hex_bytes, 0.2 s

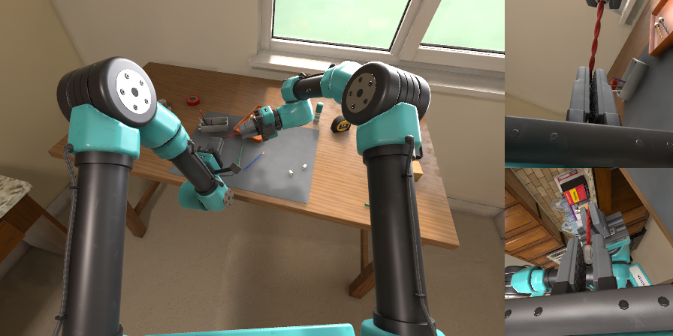R -28 542 630, -95 23 -22, 25 97 -7, 12. L -115 565 601, 24 -22 94, 19 97 18, 5. Camera 696, 0 75 66, 100 0 0

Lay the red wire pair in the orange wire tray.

7FA8077E27FB7F99DAFFF80B7FC80185B7FD828FED
